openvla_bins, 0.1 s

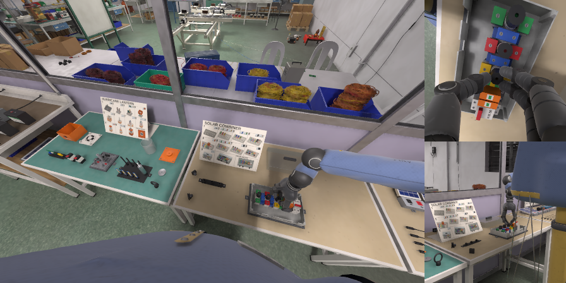R 377 320 796, 0 65 76, 3 -76 65, 14, tips 0 -19 176, 15 17 178, -15 18 178. Base. Camera 906, -1 -64 -77

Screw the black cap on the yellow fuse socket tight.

128 128 128 128 130 130 0 128 124 129 128 131 129 128 131 129 128 128 128
